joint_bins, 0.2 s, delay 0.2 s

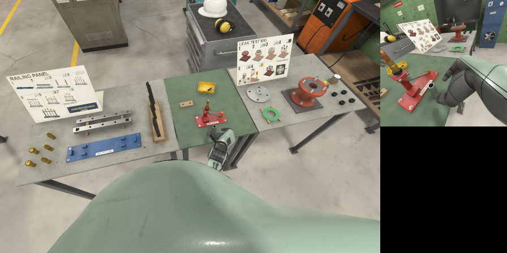R joints 39 -8 97 1 -33 58, 521 -293 940, 70 11 -71, 15 -99 0, 26, tips 19 25 149, 19 88 150, 8 52 89, -13 48 80. Torso joints 826. Base. Camera 96 -17 1791, 50 -13 -86, -24 -97 0

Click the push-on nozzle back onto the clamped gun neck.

121 135 111 116 138 143 47 127 127 129 127 129 129 127 128 128 128 128 128 128 128 128 128
